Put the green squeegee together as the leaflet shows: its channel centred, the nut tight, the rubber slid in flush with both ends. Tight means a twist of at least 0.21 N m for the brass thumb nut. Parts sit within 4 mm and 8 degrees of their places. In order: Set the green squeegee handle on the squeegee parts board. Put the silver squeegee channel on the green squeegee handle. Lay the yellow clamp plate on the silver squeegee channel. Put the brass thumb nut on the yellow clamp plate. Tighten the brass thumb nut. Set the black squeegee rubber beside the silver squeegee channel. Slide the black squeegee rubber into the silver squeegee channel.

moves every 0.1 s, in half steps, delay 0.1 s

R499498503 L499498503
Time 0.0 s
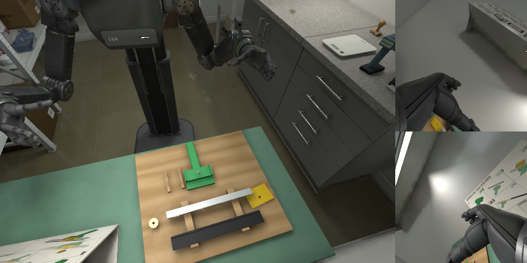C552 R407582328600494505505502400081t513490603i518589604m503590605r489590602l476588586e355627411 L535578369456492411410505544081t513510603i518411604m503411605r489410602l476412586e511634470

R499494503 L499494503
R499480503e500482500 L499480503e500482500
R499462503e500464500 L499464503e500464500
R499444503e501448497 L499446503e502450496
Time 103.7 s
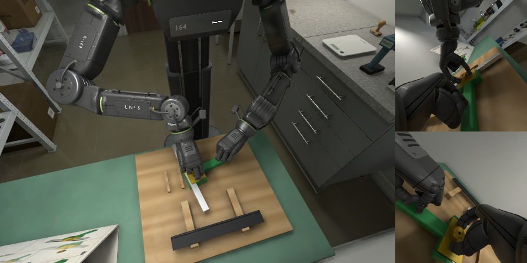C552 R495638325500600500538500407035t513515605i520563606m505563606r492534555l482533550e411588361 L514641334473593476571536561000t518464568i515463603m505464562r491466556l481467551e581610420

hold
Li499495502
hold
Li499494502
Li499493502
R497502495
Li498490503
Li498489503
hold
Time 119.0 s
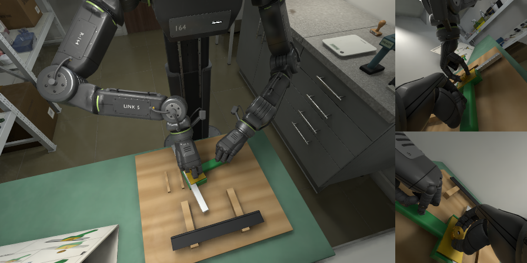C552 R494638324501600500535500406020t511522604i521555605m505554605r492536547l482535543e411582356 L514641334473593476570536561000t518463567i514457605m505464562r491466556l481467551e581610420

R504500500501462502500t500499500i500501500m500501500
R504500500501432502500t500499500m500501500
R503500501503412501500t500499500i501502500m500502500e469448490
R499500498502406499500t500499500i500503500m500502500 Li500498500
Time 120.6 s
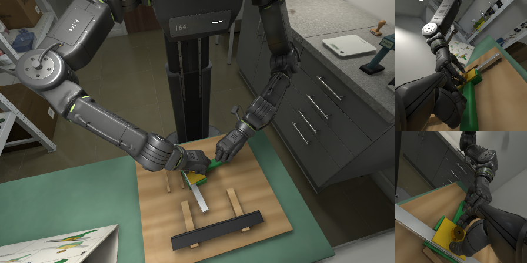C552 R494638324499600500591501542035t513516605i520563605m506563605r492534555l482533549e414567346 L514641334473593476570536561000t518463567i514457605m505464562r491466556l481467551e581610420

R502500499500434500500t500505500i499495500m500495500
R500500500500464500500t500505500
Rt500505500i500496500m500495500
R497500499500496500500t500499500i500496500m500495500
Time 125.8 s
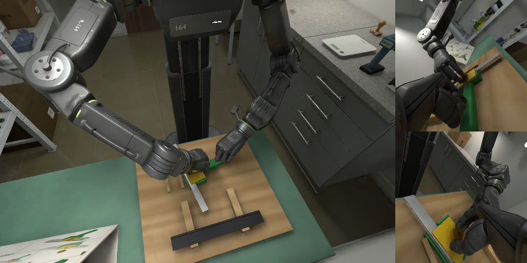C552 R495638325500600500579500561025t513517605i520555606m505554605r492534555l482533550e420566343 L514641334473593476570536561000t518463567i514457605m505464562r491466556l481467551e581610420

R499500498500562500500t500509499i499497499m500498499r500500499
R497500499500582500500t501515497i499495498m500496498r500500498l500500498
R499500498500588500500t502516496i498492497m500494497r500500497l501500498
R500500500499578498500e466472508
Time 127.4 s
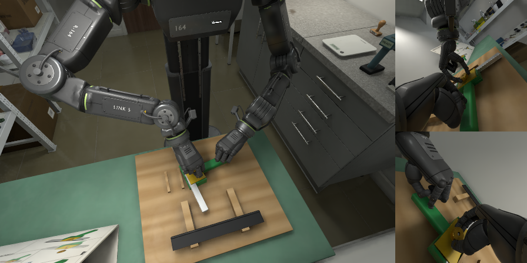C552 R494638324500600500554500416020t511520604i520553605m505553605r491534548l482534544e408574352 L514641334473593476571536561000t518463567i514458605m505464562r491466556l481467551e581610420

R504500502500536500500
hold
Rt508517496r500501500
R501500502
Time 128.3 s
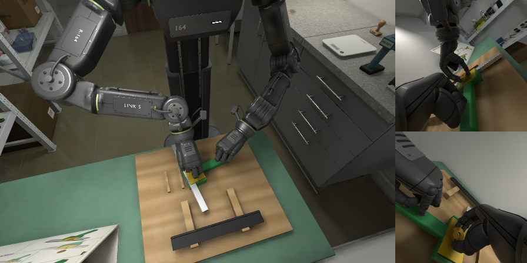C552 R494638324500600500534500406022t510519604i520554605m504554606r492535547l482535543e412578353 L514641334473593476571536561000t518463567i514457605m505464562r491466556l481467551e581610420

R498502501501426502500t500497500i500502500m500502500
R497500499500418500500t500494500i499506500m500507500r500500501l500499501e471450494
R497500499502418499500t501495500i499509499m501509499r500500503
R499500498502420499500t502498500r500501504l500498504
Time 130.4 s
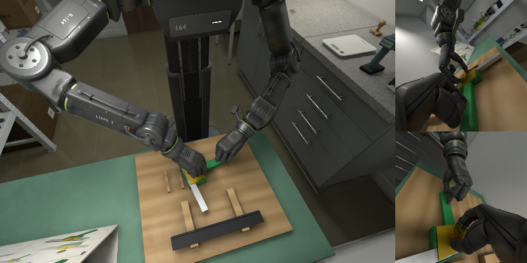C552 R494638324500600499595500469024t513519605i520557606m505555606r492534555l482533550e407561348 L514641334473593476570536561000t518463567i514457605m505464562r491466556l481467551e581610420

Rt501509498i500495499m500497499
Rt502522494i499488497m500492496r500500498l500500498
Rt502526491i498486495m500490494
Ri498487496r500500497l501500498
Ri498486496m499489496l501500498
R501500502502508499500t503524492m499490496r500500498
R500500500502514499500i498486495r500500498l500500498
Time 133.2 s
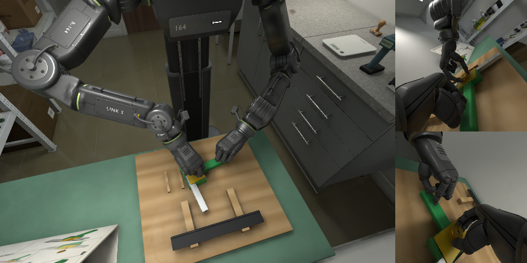C552 R494638324500600500572500431018t511523604i522554605m506552605r492536547l482535543e406570352 L514641334473593476570536561000t518463567i514457605m505464562r491466556l481467551e581610420

R501500502500516500500
R501500502500516500500t511534484m498487494
R501500502500516500500
R501500502500516500500 Li499497500
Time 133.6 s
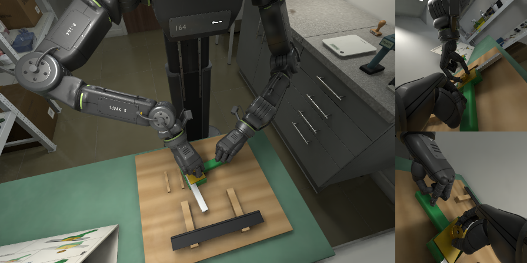C552 R494638324501600500565499424018t512523604i521555605m505552605r492536547l482535543e406572353 L514641334473593476571536561000t518463567i514457605m505464562r491466556l481467551e581610420

hold
hold
R503500501
hold
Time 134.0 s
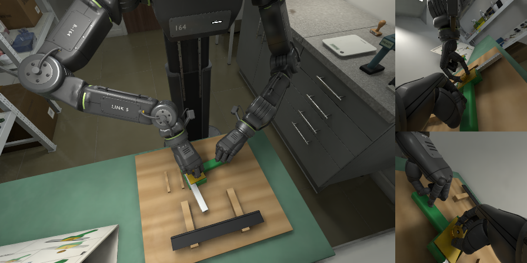C552 R494638324500600500561499420018t512523604i521555606m504551604r492536547l482535543e407573353 L514641334473593476571536561000t518463567i514457605m505464562r491466556l481467551e581610420

hold
Rt506518495i497489497m500494498
Rt500501500i500499500m500499500
Rt500499500i500501500m500501500
Rt501499500i500502500m500501500
Rt501499499m500502499
Rt501498500i500503500m500502500
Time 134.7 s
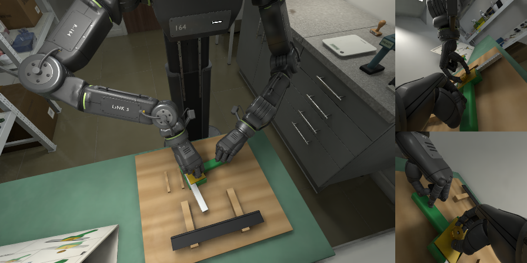C552 R494638324500600500561499420023t511520605i521557606m504554605r492536547l482535543e407573353 L514641334473593476570536561000t518463567i514457605m505464562r491466556l481467551e581610420

Rt502493500i500507500m500509500r500499503l500500502
Rm501511500l500499503 Li500498500
Rt501497500i499504499m501508500r500498506l500498505 Li500498500
Rm501502500r500499504 Li500499500
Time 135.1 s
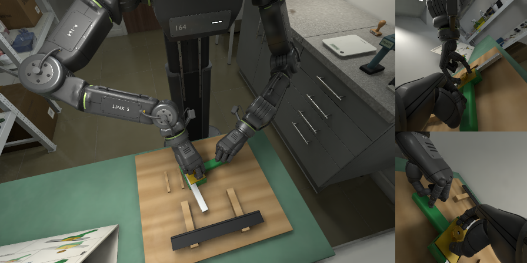C552 R494638324500600500561499420037t513514605i521563606m504563605r492535549l482534545e407573353 L514641334473593476570536561000t518463567i514457605m505464562r491466556l481467551e581610420

Rr500500502l500500502
Rr500500502l501500501
Rl501500501
hold
Rr500500502l500500501
Rl500500501 Li500499500
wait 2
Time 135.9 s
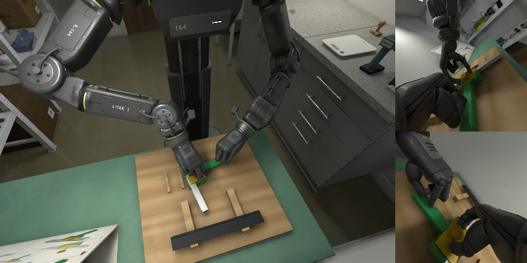C552 R494638324500600500561499420036t513515604i520564605m505563605r492534556l482533550e407573353 L514641334473593476570536561000t518463567i514457605m505464562r491466556l481467551e581610420

hold
Li500499500
R500500500
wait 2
R500502500500504500500
R500502500500500500500
R500502500501470502500
R500502500501434502500e488454486
R500500500502412499500
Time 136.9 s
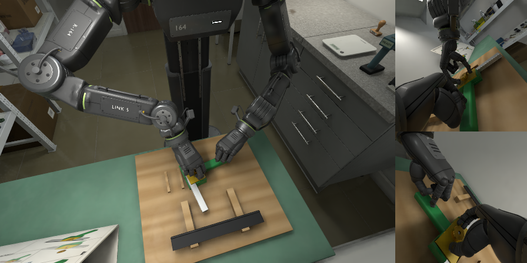C552 R494638325500600500567500426036t513515604i520564605m505563605r492534556l482533550e407573353 L514641334473593476570536561000t518463567i514457605m505464562r491466556l481467551e581610420

R499498498501414497500
R500498496501442497500 Li500499500
R499498494499470498500 Li500499500
hold
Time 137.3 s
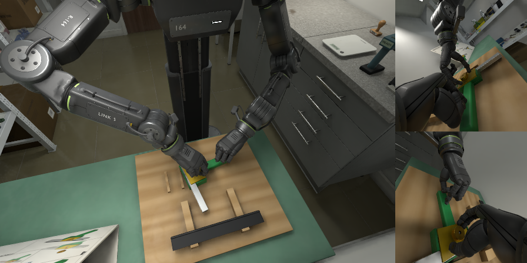C552 R494638325500600500592500462036t513515604i520564605m505563605r492534556l482533550e407563349 L514641334473593476570536561000t518463567i514457605m505464562r491466556l481467551e581610420

hold
R500500500
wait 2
R502500499t500503500i500498500m500498500
Rt500505500i500496500m500496500
Rt500505500m500496500
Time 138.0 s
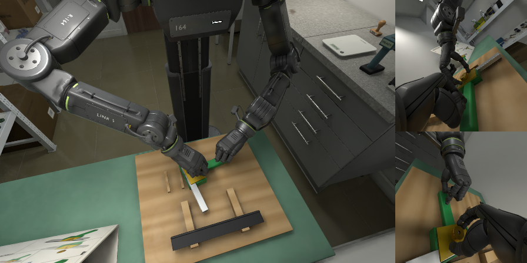C552 R494638324500600500593500464034t513516605i520563605m505562605r492534556l482533550e407562349 L514641334473593476570536561000t518463567i514457605m505464562r491466556l481467551e581610420

Rt500505500i500496500m500496500
Rt500504500i500496500m500496500
Rt500499500i500496500m500496500
Ri500496500m500496500 Li500499500
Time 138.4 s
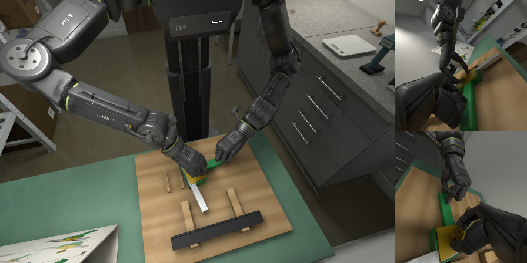C552 R494638324500600500593500464025t513520605i520558605m505557605r492534556l482533550e407562349 L514641334473593476570536561000t518463567i514457605m505464562r491466556l481467551e581610420

Ri500496500m500496500
Rt500508499i499498500m500498499
Rt502522494i499492497m500492496r500500498l500500498
Rt503533487i498486495m500487493
Rt504534485i498484494m500485493r500500497l501500498
Ri497483494m499484493l501501498 Li500499500
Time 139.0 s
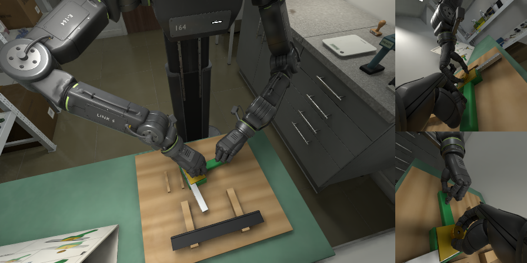C552 R494638324500600500593500464019t512523604i521555605m506554604r492534553l482533548e407562349 L514641334473593476570536561000t518463567i514458605m505464562r491466556l481467551e581610420

R501500502501506502500r500500498
R501500502501514502500r500500498l500500498
R500500500500520500500t505526490i498486495m501489495r500500498l500500498 Li500498500
R500500500500524500500t505523492i498487496m501490496r500500498 Li500498500
R499500498500524500500t506527490i498486495m501488495r500500498l500500498 Li500498500
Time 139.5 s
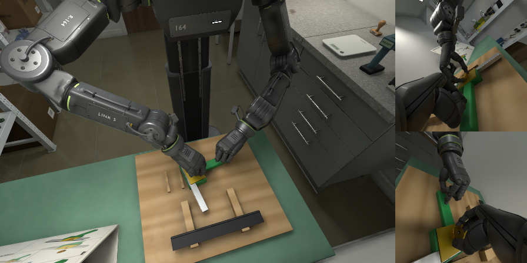C552 R494638324500600500591500458019t510523604i520555605m504553604r492534551l482533546e407564349 L514641334473593476570536561000t518463567i514457605m505464562r491466556l481467551e581610420

R500500500500524500500t507530487i498484494m500486494r500500498 Li500498500
R499500498500522500500t508533485i497483494m500484493r500501498l500501499 Li500498500
R499498498500520500500t509533485l500501499 Li500499500
R500500500500520500500t510533485
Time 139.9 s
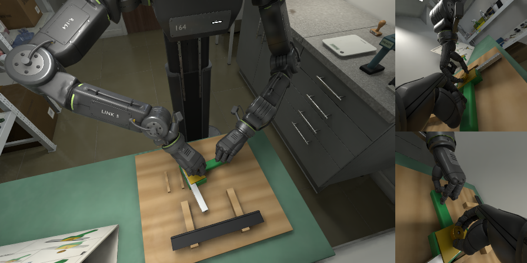C552 R494638324500600500584500446019t509523604i521555605m506554605r492534549l482534544e406567351 L514641334473593476570536561000t518463567i514457605m505464562r491466556l481467551e581610420

R500500500500518500500t511533485m498484492r499501499l500501499
R500500500500518500500
R500500500500518500500
hold
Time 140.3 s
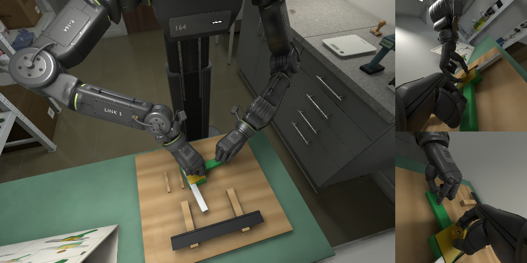C552 R494638324500600500578500437019t509523604i520555605m507554605r491535547l482535543e406569352 L514641334473593476570536561000t518463567i514457605m505464562r491466556l481467551e581610420

Rt512533484r500501499
hold
hold
R500500500500506500500
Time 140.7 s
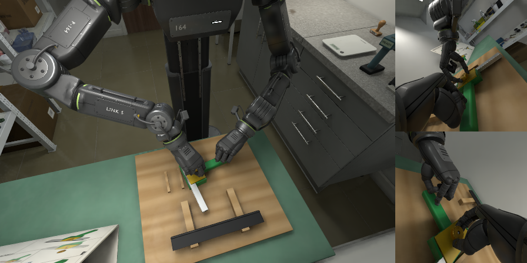C552 R494638324500600500575500433019t509523604i520555605m507554605r491536547l482535543e406570352 L514641334473593476570536561000t518463567i514457605m505464562r491466556l481467551e581610420

R500500500500510500500
R500500500500514500500t512533484i498482493m498483492
R500500500500514500500
R500500500500514500500
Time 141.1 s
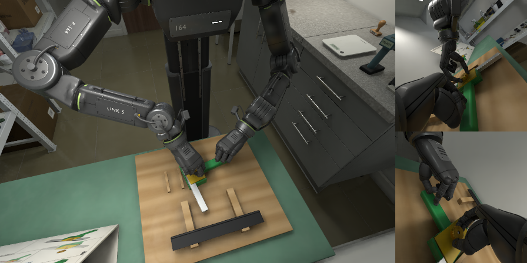C552 R494638324500600500572500430019t510523604i521555605m507554605r491536547l482535542e406571353 L514641334473593476570536561000t518463567i514457605m505464562r491466556l481467551e581610420

R503500501500514500500
Li500498500
Rt511534484
hold
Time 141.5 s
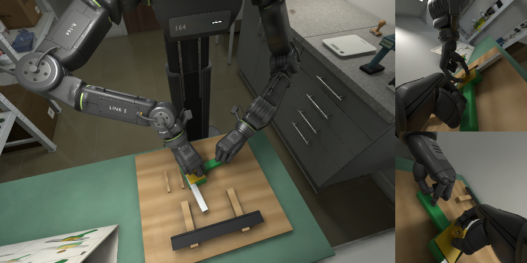C552 R494638324500600500566500425019t512522604i523554605m508554605r491536547l482535542e407572353 L514641334473593476570536561000t518463567i514458605m505464562r491466556l481467551e581610420

hold
R500500500500506500500
R500500500500510500500
R500500500500514500500
R501500502500514500500t512534483m496482491e507502496
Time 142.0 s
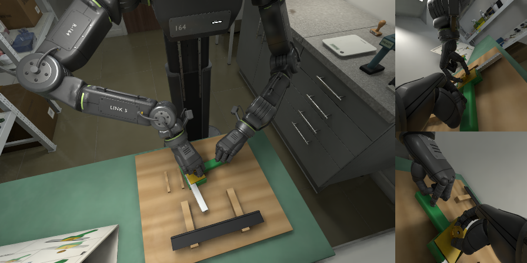C552 R494638324500600500564500424019t513522604i523554605m508554605r491536547l482535542e407573353 L514641334473593476570536561000t518463567i514457605m505464562r491466556l481467551e581610420

R500500500500516500500
R502500499500514500500m498484492
R502500499500510500500i495482493m503493497
hold
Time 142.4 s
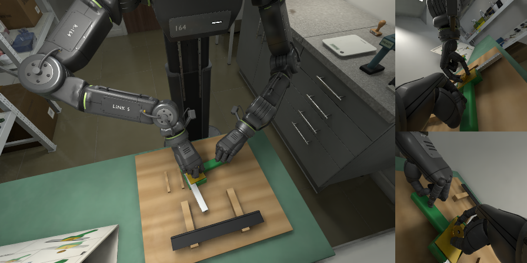C552 R494638324500600500558500419016t515523604i523554605m500549603r491536547l482535542e408573353 L514641334473593476570536561000t518463567i514457605m505464562r491466556l481467551e581610420

Li499498500
Rt508533484i494481492m502490495
hold
hold
R504500500500506500500 Li499497500
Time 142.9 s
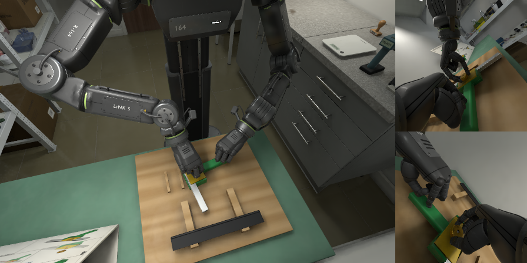C552 R493638324500600500556500417018t516523604i522556605m504551604r491536547l482535542e408574353 L514641334473593476571536561000t518463567i514458605m505464562r491466556l481467551e581610420

R505500501500510500500
R505498501502514499500
R505498501502514499500t506533484
R505498501500514500500
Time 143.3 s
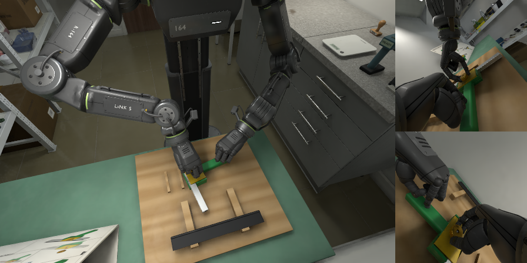C552 R493638324500600500552500414018t516523604i521556605m505551604r491536547l482535542e408574353 L514641334473593476571536561000t518463567i514458605m505464562r491466556l481467551e581610420

R507500500500514500500
hold
hold
Li499496500
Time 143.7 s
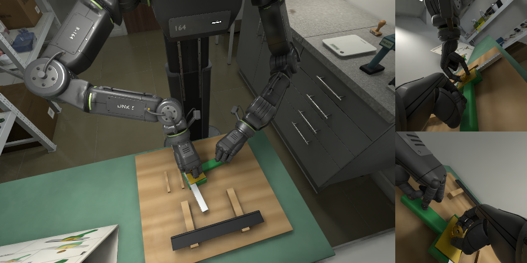C552 R493638324500600500546500411018t514523604i521556605m505551604r491536547l482535542e409576353 L514641334473593476571536561000t518463567i514458605m505464562r491466556l481467551e581610420

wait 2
Rt504518495i498490497m500494498
Rt501500500i500499500m500499500
R505500501t500499500i500501500m500501500
Rt501499500i500502500m500502500
R504500502i500503500m500502500
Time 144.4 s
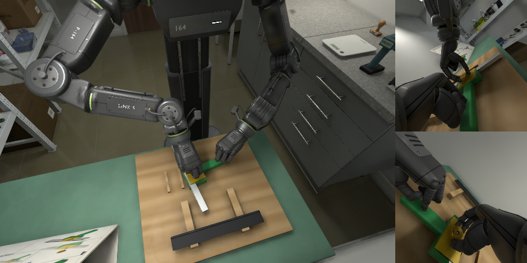C552 R494638324500600500545500411022t513520604i521556605m505552604r491536547l482535542e409576353 L514641334473593476571536561000t518463567i514457605m505464562r491466556l481467551e581610420

Rt501499499i500503500m500503500
Rt501493499i500507500m501509500r500499503l500499503
Ri499505500m501511500
Rt500496500m500508500r500498506l501498505
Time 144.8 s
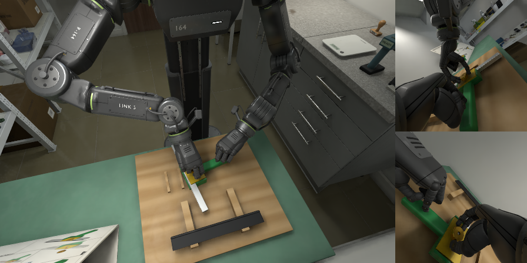C552 R494638324500600500546500411032t513516604i521562605m505559605r491535548l482535544e410576353 L514641334473593476570536561000t518463567i514456606m505464562r491466556l481467551e581610420

Rt499500501m500502501r500499503l500500503 Li500498500
Li500498500
Rr500500502l500500501 Li500498500
Rl500500501 Li500498500
Li500498500
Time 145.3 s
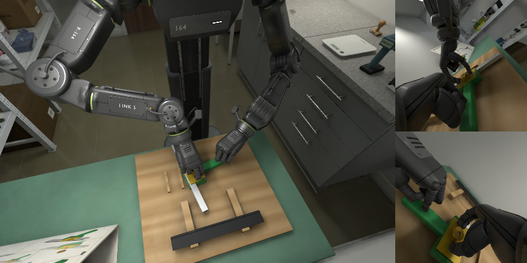C552 R494638324500600500546500411037t513514605i520564605m505564606r491534553l481534548e410576353 L514641334473593476570536561000t518463567i514457605m505464562r491466556l481467551e581610420

Rr500500502l500500501 Li500498500
Li500499500
hold
R499502498500504500500 Li500499500
R499502498500492500500 Li500499500
R499502498500470500500
R499500498500448500500 Li500499500
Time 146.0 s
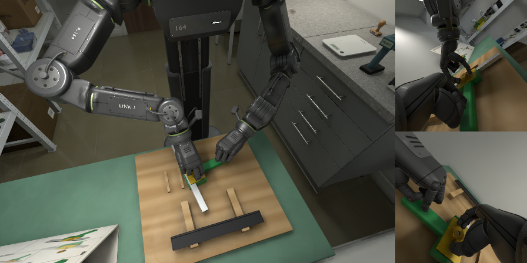C552 R494638324500600500546500411037t513514605i520564605m505564606r491534555l481534549e410576353 L514641334473593476570536561000t518463567i514457605m505464562r491466556l481467551e581610420

R497500499500436500500
R499498498500434500500
R499500498500434500500e491450484 Li500499500
R499500498502448499500 Li500499500
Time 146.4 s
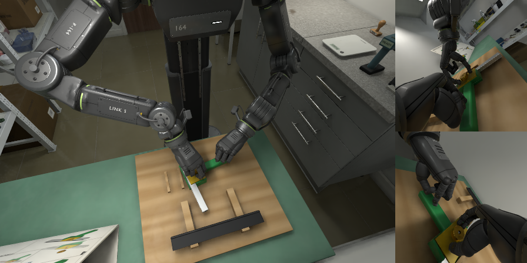C552 R494638324500600500572500431037t513514605i520564605m505564606r491534555l481534549e406571352 L514641334473593476570536561000t518463567i514457605m505464562r491466556l481467551e581610420

R499500498502468499500
hold
Li500499500
hold
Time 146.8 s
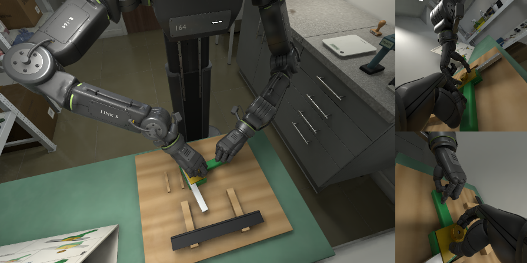C552 R494638324500600500587500450037t513514605i520564605m505564606r491534555l481534549e406565350 L514641334473593476570536561000t518463567i514457605m505464562r491466556l481467551e581610420

hold
R502498499
R502498499499500498500t500503500i500497500m500497500l501499501
R502498499t500506500i500495500m500494500
hold
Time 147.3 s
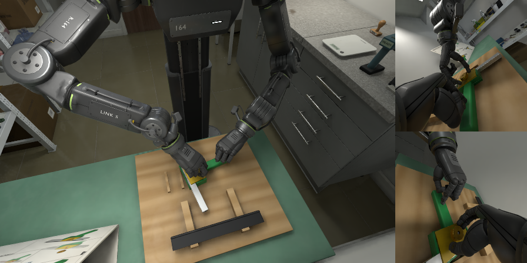C552 R494638324500600500587500450034t513516605i520562605m505562606r491534555l482533550e406565350 L514641334473593476570536561000t518463567i514457605m505464562r491466556l481467551e581610420

R500500500t500505500i500495500m500494500
Rt500505500i500495500m500494500
Rt500500499i500495500m500494500
Rt500502499i500499500m500499499
